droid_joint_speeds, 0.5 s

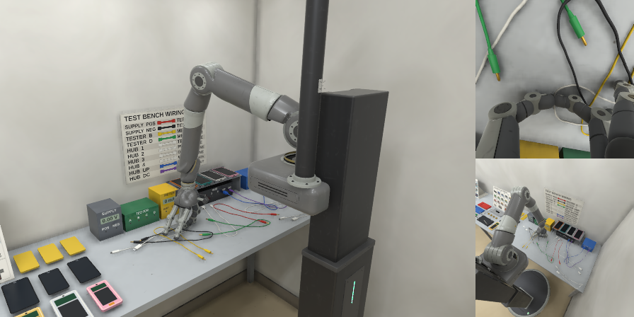R joints -21 63 -10 101 -137 -23 59, 557 126 4, -1 5 -100, -30 95 6, 0, tips 0 -12 158, 30 111 168, 0 7 161, -30 110 168. Torso joints 878. Base. Camera -559 854 721, 71 -64 -30, -67 -74 1

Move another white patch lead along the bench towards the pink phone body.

[0.05, -0.08, -0.03, 0.07, 0.01, -0.02, -0.04, 1.00, 0.000, 0.013, -0.010, 0.000, -0.012, 0.008, 0.000, -0.021, -0.019, 0.000, -0.017, 0.010, 0.000, 0.000, 0.000, 0.000]
